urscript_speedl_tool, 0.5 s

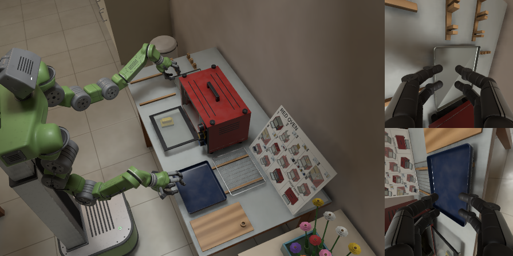R -126 1345 781, 65 71 26, -66 70 -27, 38, tips 19 -27 146, 18 27 147, -18 27 146, -18 -27 146. L -169 1356 1556, 49 85 20, 78 -53 33, 23, tips 18 19 147, 18 -20 146, -18 -20 146, -18 20 147. Base. Camera 1442, -3 77 64, 100 5 0

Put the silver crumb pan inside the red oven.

speedl(in_tool([0.002, 0.000, 0.002, 0.00, 0.00, 0.00]), a=5) # right
rq_move(190) # right
set_thumb([0.000, 0.006, 0.000]) # right
set_index([0.000, -0.009, 0.000]) # right
set_middle([0.000, -0.007, 0.000]) # right
set_ring([0.000, 0.007, 0.000]) # right
speedl(in_tool([-0.018, -0.013, 0.012, 0.00, 0.00, 0.01]), a=5) # left
rq_move(207) # left
set_thumb([0.000, 0.000, 0.000]) # left
set_index([0.000, 0.000, 0.000]) # left
set_middle([0.000, 0.000, 0.000]) # left
set_ring([0.000, 0.000, 0.000]) # left
set_base([0.000, 0.000, 0.000])
